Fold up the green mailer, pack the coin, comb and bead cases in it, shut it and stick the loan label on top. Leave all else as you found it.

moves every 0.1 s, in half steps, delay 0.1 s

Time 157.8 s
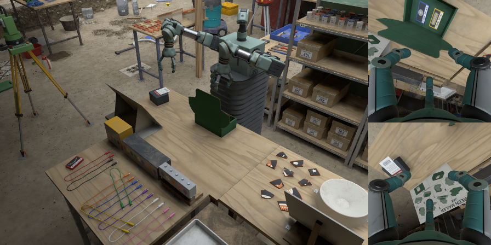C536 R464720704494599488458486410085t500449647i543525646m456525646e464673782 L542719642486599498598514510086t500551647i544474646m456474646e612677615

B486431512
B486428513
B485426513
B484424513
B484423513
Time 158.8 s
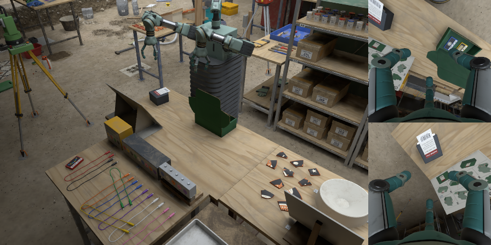C536 R428720757496599487466486407085t500449647i543525646m456525646e423673834 L512719702487599497597514519086t500551647i544474646m456474646e584678682

B486432512
B487435511
B488440511
B489445509
B490450509
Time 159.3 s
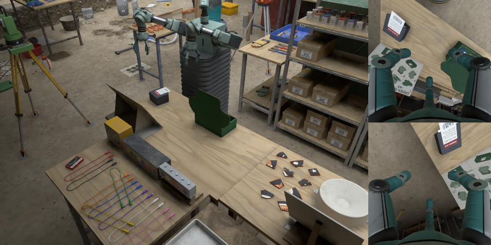C536 R412720779496599487470486406085t500449647i543525646m456525646e403673855 L497718727487599496596514523086t500551647i544474646m456474646e571678709

B491456508
B492462507
B493469505
B495475504
B496482503
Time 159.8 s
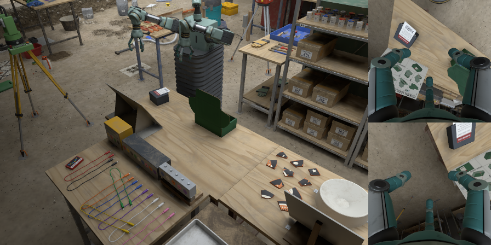C536 R402720791497599487472486405085t500449647i543525646m456525646e392673867 L488719741487599496596514525086t500551647i544474646m456474646e562678725

B498489502
B499495502
B500495505
B500490512
B501482521
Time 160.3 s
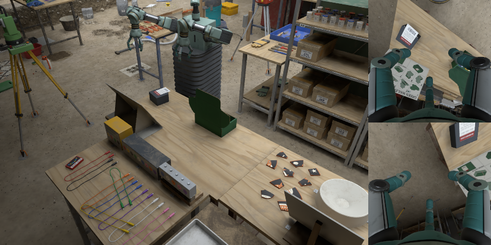C536 R401720791496599487474486405085t500449647i543525646m456525646e388673868 L488719743487599496595514527086t500551647i544474646m456474646e561678729

B502474529
B503467537
B504460544
B504455552
B505449558
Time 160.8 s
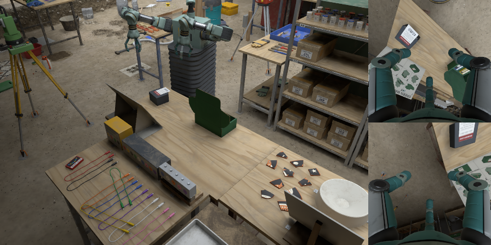C536 R396720786498599486486486402085t500449647i543525646m456525646e374673860 L489719750487599494591514539086t500551647i544474646m456474646e563677744

B506444565
B507439570
B508435575
B508432578
B509429581
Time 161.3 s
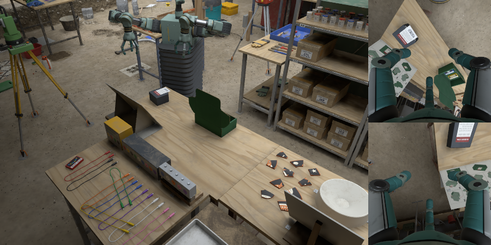C536 R390720773502599486511486402085t500449647i543525646m456525646e351673839 L489719760489599491579514560086t500551647i544474646m456474646e563678773

B509427583
B510425585
B509425586
B510425587
B509425585
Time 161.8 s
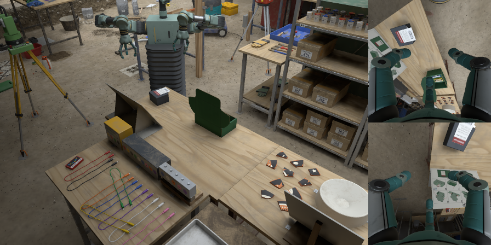C536 R387719757506599487539486409085t500449647i543525646m456525646e330674808 L485718774492599488558514580086t500551647i544474646m456474646e552677807

B510426584
B509429581
B509433578
B507437573
B506441569
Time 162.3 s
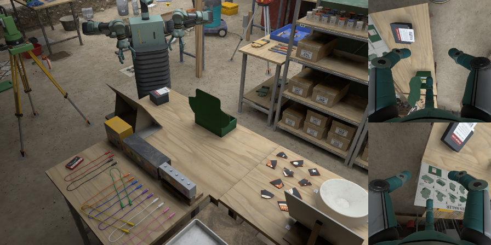C536 R389720740509599490562486423085t500449647i543525646m456525646e320673775 L479719783496599487534514593086t500551647i544474646m456474646e534678835

B506445563
B505450557
B504455550
B503462543
B503469535
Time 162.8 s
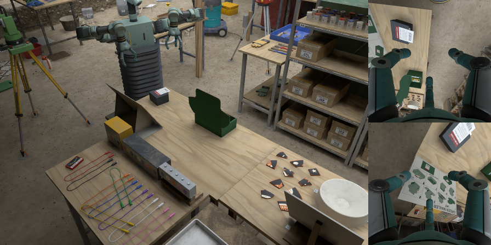C536 R392720730511599492576486436085t500449647i543525646m456525646e319673750 L472718789498599486515514598086t500551647i544474646m456474646e517678850

B502476528
B501483520
B500490511
hold
B501496501
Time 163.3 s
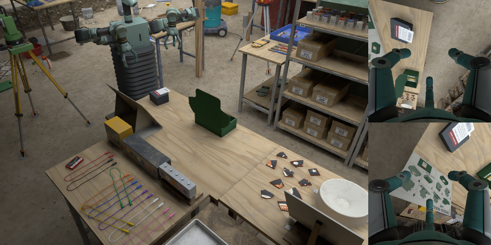C536 R394720727511599492580486441085t500449647i543525646m456525646e319673743 L470719791499599486509514599086t500551647i544474646m456474646e511678855

B502491502
B504484504
B504478505
B505472505
B506465506
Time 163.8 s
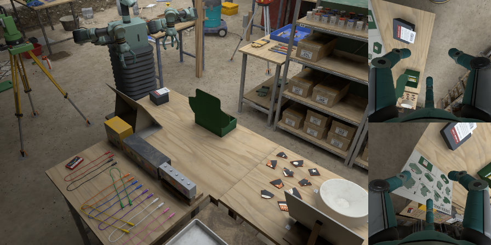C536 R389719722511599492580486442085t500449647i543525646m456525646e315673736 L465718787499599486508514599086t500551647i544474646m456474646e505678851

B508461508
B509457510
B510453511
B511448512
B512443513
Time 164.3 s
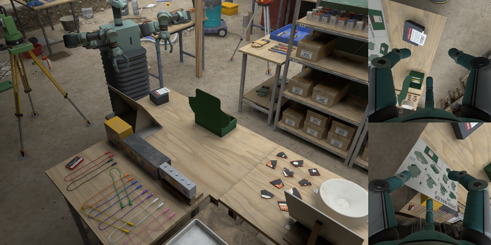C536 R378720706511599493582487445085t500449647i543525646m456525646e302673719 L452719774499599486504514599086t500551647i544474646m456474646e488677840

B512440513
B512436514
B514433514
B515430515
B515428516
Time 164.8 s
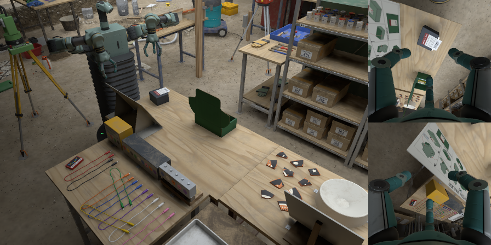C536 R361720685512599493585486449085t500449647i543525646m456525646e285673694 L431719756500599486500514599086t500551647i544474646m456474646e465678823

B515426516
B516424516
B516423517
B516423517
B516423517
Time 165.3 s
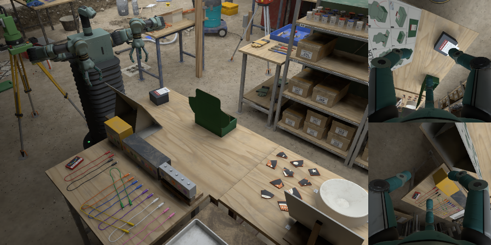C536 R342720659512599494588486454085t500449647i543525646m456525646e266673663 L408719734501599486494514599086t500551647i544474646m456474646e438678803

B516423517
B516423517
B516424516
B515426516
B515428516
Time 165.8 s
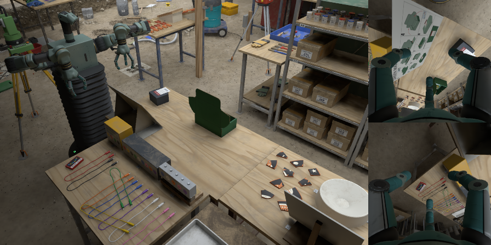C536 R325720631513599495590486459085t500449647i543525646m456525646e249673631 L387719709502599486488514598086t500551647i544474646m456474646e413678780

B514431515
B514434514
B513437514
B512440513
B511444512
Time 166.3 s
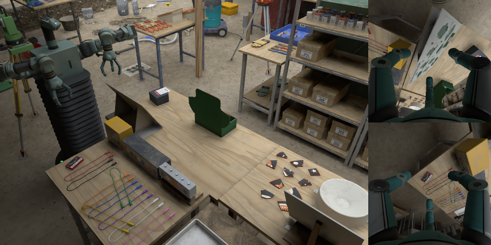C536 R312720606513599495592486464085t500449647i543525646m456525646e236673602 L370719688503599487483514598086t500551647i544474646m456474646e392678760

B510448511
B510453511
B509458509
B507463508
B506468507
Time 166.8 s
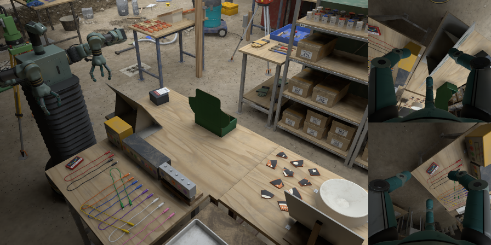C536 R304720588513599496593486467085t500449647i543525646m456525646e227673582 L358719672503599487480514597086t500551647i544474646m456474646e378678745

B505474506
B504480504
B503485503
B502491502
hold
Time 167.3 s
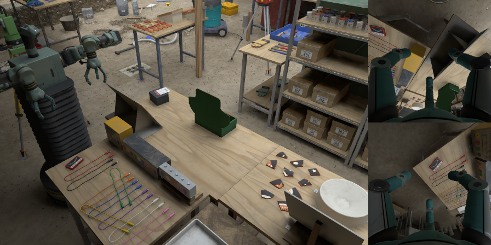C536 R300720581513599496594486468085t500449647i543525646m456525646e224673573 L353719665503599487479514597086t500551647i544474646m456474646e373678738

hold
hold
hold
hold
hold
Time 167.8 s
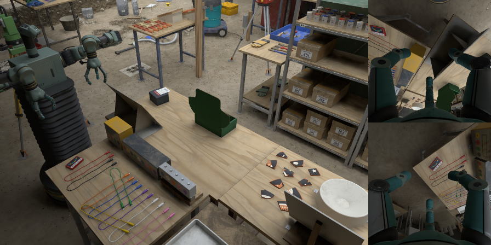C536 R301720581513599496594486468085t500449647i543525646m456525646e224673573 L354719666503599486479514597086t500551647i544474646m456474646e373678738

R539508487502508506500t500495500i505503500m495503500
R582516476505514512500
R620526465507520515500
R628532462507522517500t500498500
R608548468505520514500
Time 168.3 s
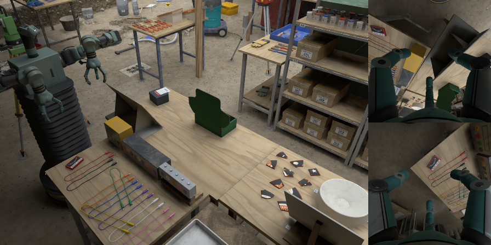C536 R316723576505600499591495459095t500445647i548528646m452528646e243674577 L354719665503599487479514597086t500551647i544474646m456474646e373678738

R580568476503516510500
R543596487
R515616493
R500630498
R496634500500500500500
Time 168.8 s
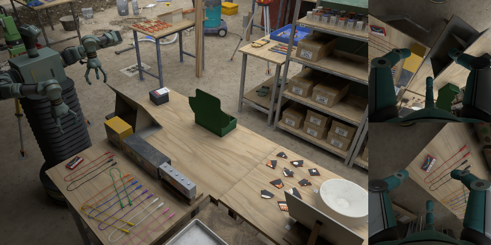C536 R327743573500600500588500453095t500444647i548528646m452528646e256686579 L354719666503599486479514597086t500551647i544474646m456474646e373677738

R498636500
R498636502
R498636502
R496628502
R496590502
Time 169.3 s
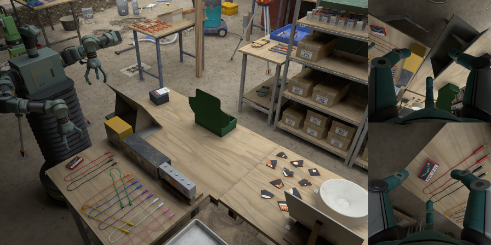C536 R327772573499600501588501453095t500444647i548528646m452528646e257703576 L354719665503599487479514597086t500551647i544474646m456474646e373677738

R496546500
hold
hold
hold
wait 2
R498536480
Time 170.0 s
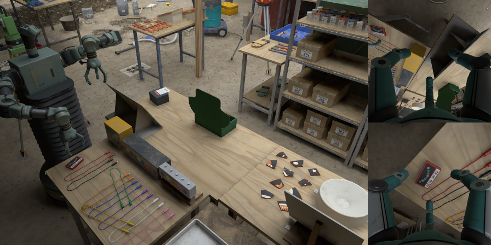C536 R327778572500600500588500453095t500444647i548528646m452528646e257707576 L354719665503599487479514597086t500551647i544474646m456474646e373677738

R499574460
R497610454
R497616462
R496596480
R497568492
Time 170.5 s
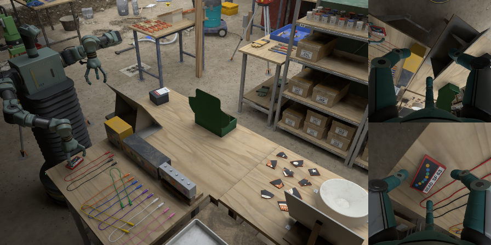C536 R327798565499600501588501453095t500444647i548528646m452528646e260721579 L354719665503599487479514597086t500551647i544474646m456474646e373677738

R498532500
hold
hold
hold
Ri501500501m500500501
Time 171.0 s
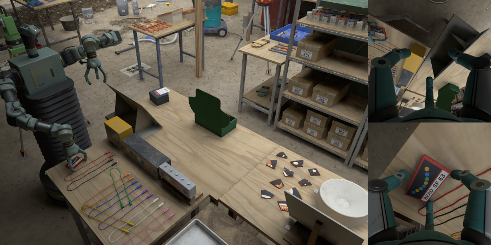C536 R327802565500600500588500453095t500444647i548528646m451528646e260724580 L354719666503599486479514597086t500551647i544474646m456474646e373677738

hold
Rt500509500i492495501m508496501
Rt500512500i490494500m511494500
hold
Rt500511500i490494500m510494500
Rt500499500i497499500m510494500
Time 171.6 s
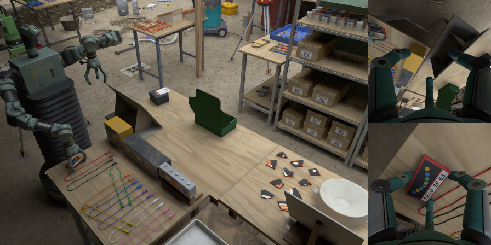C536 R328802565500600500588500453078t500454647i542524647m458524647e260723579 L354719666503599487479514597086t500551647i544474646m456474646e373678738

Rt500503499i495497499m505497499
Rt500510498i487492498m512493498
Rt500518496i480488495m516490496
R496502502t500519496i481487495m518488495
Rt500522495i484486495m518486495
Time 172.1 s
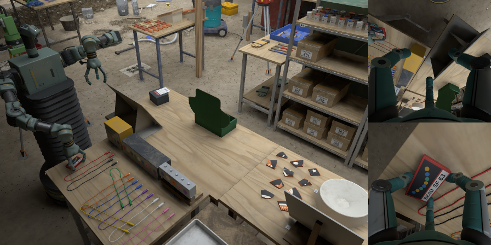C536 R327802565500600500588500453066t500455646i532522646m467522646e260724580 L354719665503599487479514597086t500551647i544474646m456474646e373677738

Ri490485496m513485495
Rt500521495m509485496
Ri492484496
Ri492483496m507484496
R496498502
R496484502i493483496m506483496
R496464502
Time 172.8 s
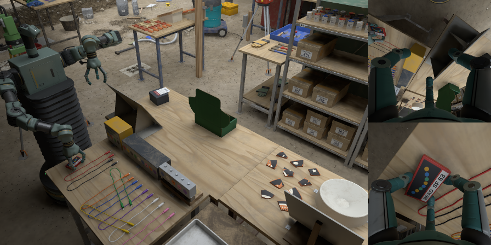C536 R327802565500600500588500453063t500455646i530521645m470521645e261724580 L354719665503599487479514597086t500551647i544474646m456474646e373677738

R496424502i495483497m505484497
R494390502
R489368513500502498500e483416483 Le502504496
R482362523500504498500i496483497m504484497
R475364534500506500500
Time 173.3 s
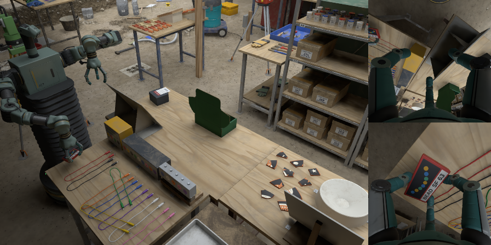C536 R326781566501600500588499452063t500454646i530520646m470520645e256710576 L354719665503599487479514597086t500551647i544474646m456474646e373677738

R469366540500506500500i485489495m514489495
R467368543500506500500
R465370543500506500500
R462376551500506500500i490488495m512487495
R454382560500506500500i492487496m509487496
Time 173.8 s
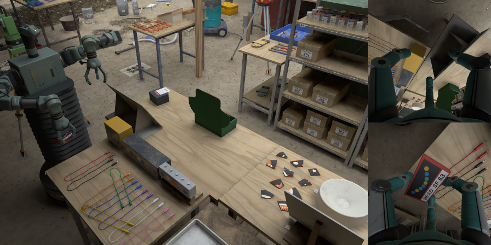C536 R320754575501600499586499448058t500455646i525521645m474521645e248691574 L354719665503599487479514597086t500551647i544474646m456474646e373678738

R447390570498508498500
R443394574498508498500
R440398579500508498500i493486496m508486496
R440398579500508500500
R440398579500508500500
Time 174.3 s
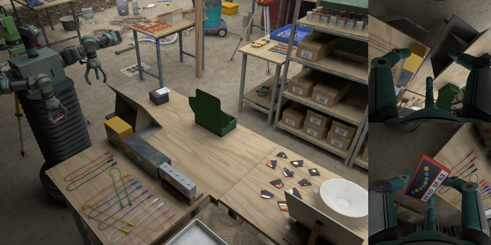C536 R309733590503600498583497444058t500454646i526521645m474521645e238673576 L354719665503599487479514597086t500551647i544474646m456474646e373678738

R446404576500508500500i494485496m508485496
R460430555
hold
hold
R498498500i494485496m507485496
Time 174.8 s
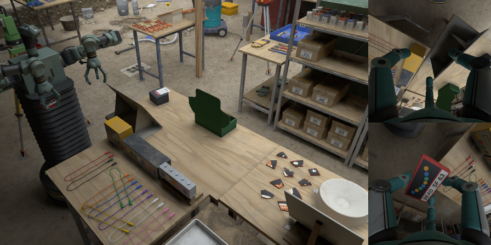C536 R301720600503600498581496441058t500454646i526520645m474520645e232662580 L354719666503599486479514597086t500551647i544474646m456474646e373678738

hold
hold
Ri495485496m506484496
hold
R496496504
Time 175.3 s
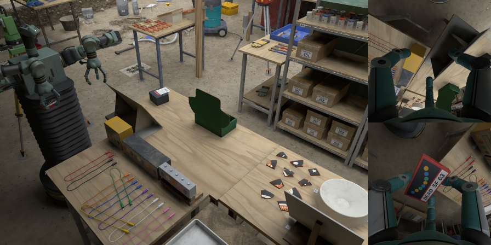C536 R301720600503600498581497441059t500454646i526520645m474520645e232662580 L354719665503599487479514597086t500551647i544474646m456474646e373678738

hold
R498496502i496485496m505484496
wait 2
Ri497485497
hold
B500501500
B499505499
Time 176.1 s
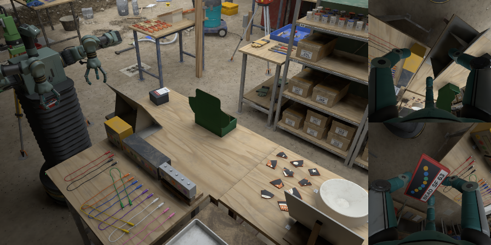C536 R301720600503600498581497441059t500454646i526519645m474520645e233662580 L354719665503599487479514597086t500551647i544474646m456474646e373678738

Ri498485497m504484496 B498510498
B497516496
B497522495
B496528494
Ri498485497m503484497 B494533494
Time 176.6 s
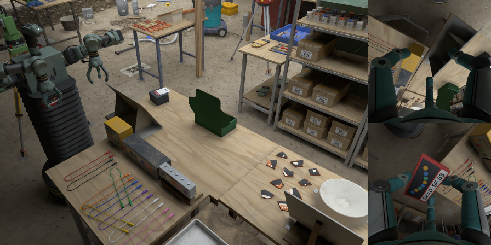C536 R304720606503600498580497440059t500453646i527519645m474519645e236662588 L358719671503599487480514597086t500551647i544474646m456474646e378678744

B493537493
B493542491
B493547490
B492552489
B491556488
